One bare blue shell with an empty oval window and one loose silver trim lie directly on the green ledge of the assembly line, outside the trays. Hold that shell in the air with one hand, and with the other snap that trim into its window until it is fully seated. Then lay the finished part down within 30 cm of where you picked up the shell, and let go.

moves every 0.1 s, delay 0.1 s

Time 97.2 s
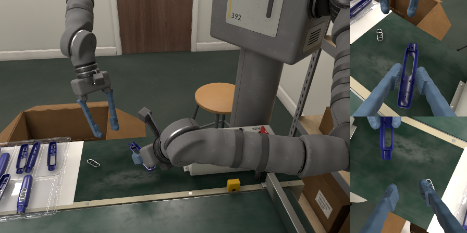C536 R451638422522593472427497432038e436536514 L481642400458570558581500559024e590598362

R477517488515488515500e511501447 L542500471500493500500
R478521487515488515500e514503445 L537500476500494500500
R480525487514489514500e515510448 L528500482500495500500
R483528489512490512500e514517455 L517500489
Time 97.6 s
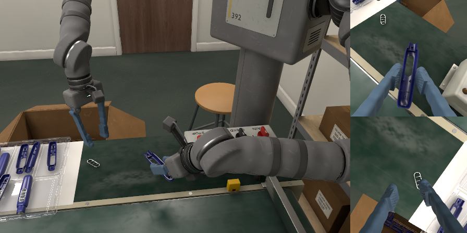C536 R444644418510599489437498422038e439536499 L494642392453570555576500564024e606597359

R487527492509493510500e511518466
R493519495
R496510498503498504500
hold
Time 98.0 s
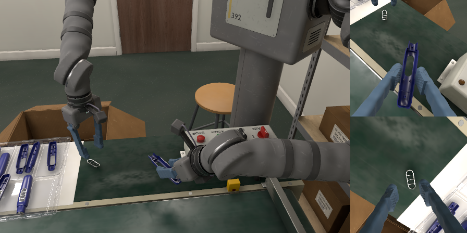C536 R440651416501600500443500418038e442541487 L496642390452570554575500566024e611597358

R499501500
hold
hold
R500505498500500500492
R500511497
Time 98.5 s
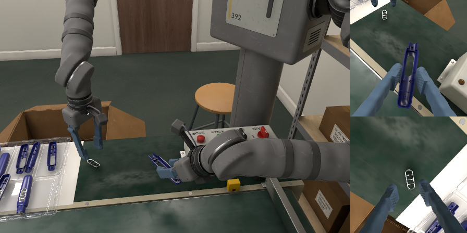C536 R440652416500600500443500418038e443542486 L497642390453570554575500566024e611597358

R500519497
R500524497
R499525498
R499522499
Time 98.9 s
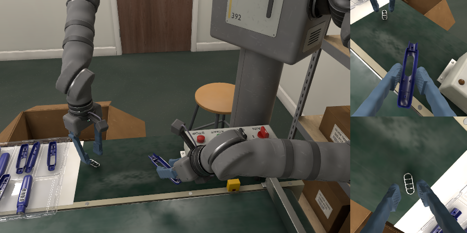C536 R440657415500600500443501418030e444545484 L497642390453570554575500566024e611597358

R500518500
R500513500
hold
hold
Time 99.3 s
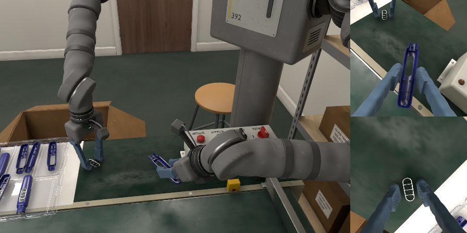C536 R440662415500600500443501418030e444549483 L497642390453570554575500566024e611597358

R500503500500499500500
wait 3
R502503503
R504502506e496503508
R507502511e494503513
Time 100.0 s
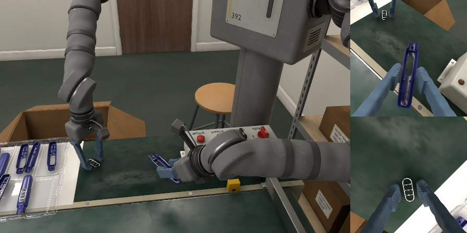C536 R440662415500600500444500417030e444550483 L497642390453570554575500566024e611597358

R510502516e492503517
R514502522
R517502526
R520502530
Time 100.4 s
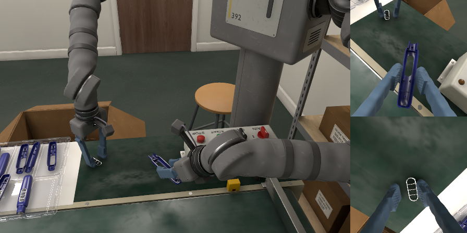C536 R443662419500600500444500417029e442550487 L497642390453570554575500566024e611597358

R521502532
R522502533e491498526
R522502533e491503529
R522502533
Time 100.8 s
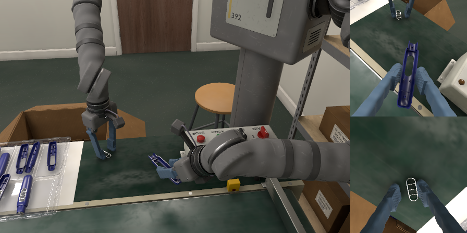C536 R448662428500600500444500417030e440548494 L497642390453570554575500566024e611597358

R521502532
R519502529
R517502525500501499500
R514502519500507500500
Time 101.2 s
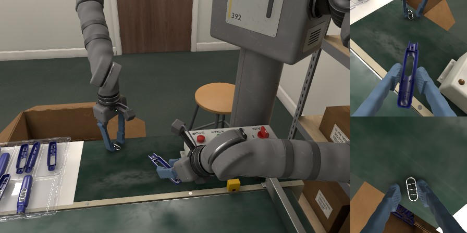C536 R454662437500600500444500417030e438548502 L497642390452570554575500566024e611597358

R511502513500513500500
R507502508501513500500
hold
R503502502
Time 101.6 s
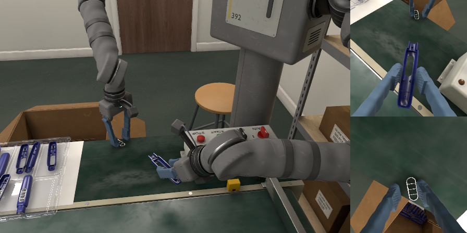C536 R457662441500600500436500424030e437548505 L497642390453570554575500566024e611597358

R502502501500502499500
hold
hold
R501502500
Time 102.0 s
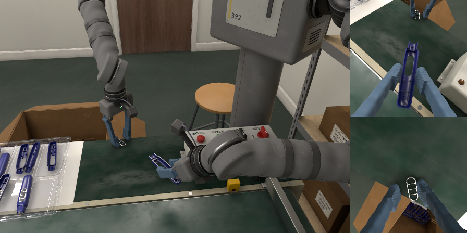C536 R457662441500600500434500425030e437549506 L497642390453570554575500566024e611597358

R502502500500502500500
R504502502500508500500
R507502504500516500500
R510502505500522500500
R511502505500525500500
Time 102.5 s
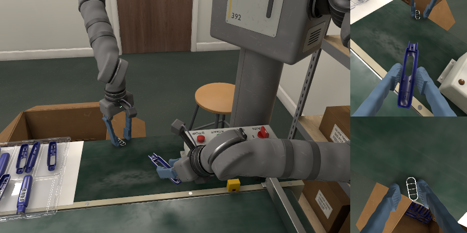C536 R458662442500600500429500429030e437549506 L497642390453570554575500566024e611597358

R512502504500526499500
R513502503500527499500
R513502502499527499500
R512502502500527500500
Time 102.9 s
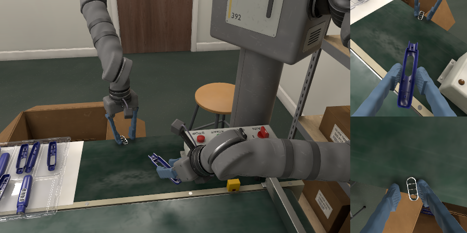C536 R461662443500600500413500450030e436551508 L497642390453570554575500566024e611597358

R512502502500527500500
R511502502500525500500
R509502501500518500500
R506502500498510499500
